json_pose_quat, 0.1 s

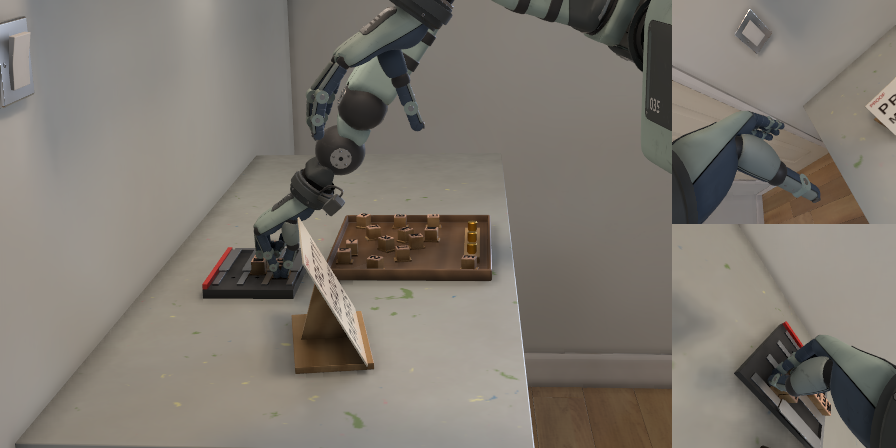R 604 -245 31, -2 -7 -100, 98 -20 -1, 0, tips 13 33 105, 15 43 105, 6 37 62, -8 34 55. L 521 214 328, 0 0 -100, -100 0 0, 81, tips 13 10 103, 18 -89 104, 3 -89 105, -11 -90 102. Base. Camera 642 1304 540, -8 -96 -28, -100 9 -4
{"right": {"position": [0.604, -0.245, 0.031], "rotation": [0.019, 0.774, 0.632, -0.029], "gripper": 0.000, "thumb": [0.013, 0.033, 0.105], "index": [0.015, 0.043, 0.105], "middle": [0.006, 0.037, 0.062], "ring": [-0.008, 0.034, 0.055]}, "left": {"position": [0.521, 0.214, 0.328], "rotation": [0.001, 0.707, -0.707, 0.000], "gripper": 0.081, "thumb": [0.013, 0.010, 0.103], "index": [0.018, -0.089, 0.104], "middle": [0.003, -0.089, 0.105], "ring": [-0.011, -0.090, 0.102]}, "base": [0.000, 0.000, 0.000]}

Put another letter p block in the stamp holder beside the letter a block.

{"right": {"position": [0.602, -0.255, 0.031], "thumb": [0.013, 0.037, 0.103], "index": [0.014, 0.038, 0.104], "ring": [-0.008, 0.034, 0.054]}}
